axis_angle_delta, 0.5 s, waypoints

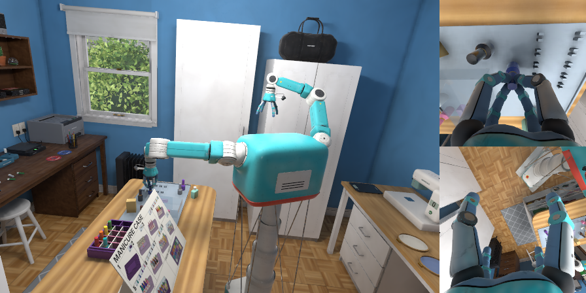R 395 -141 523, 0 0 -100, 0 100 0, 126, tips 0 -73 123, 72 0 123, 0 72 123, -72 0 123. L 401 589 80, -1 1 -100, 94 33 -1, 11, tips 0 12 122, 13 0 123, 0 -12 123, -11 0 123. Base. Camera -978 748 824, 87 -37 -33, -36 -93 8

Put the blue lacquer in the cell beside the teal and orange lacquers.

right position: 0.0 0.0 0.0
left position: -3.9 2.3 6.7; rotation: -0.24 -0.59 0.77 0.7; gripper: 0.0; thumb: 0.0 -0.7 -0.3; index: -1.1 0.0 -0.5; middle: 0.0 1.1 -0.6; ring: 1.2 0.0 -0.6
base: 0.0 0.0 0.0
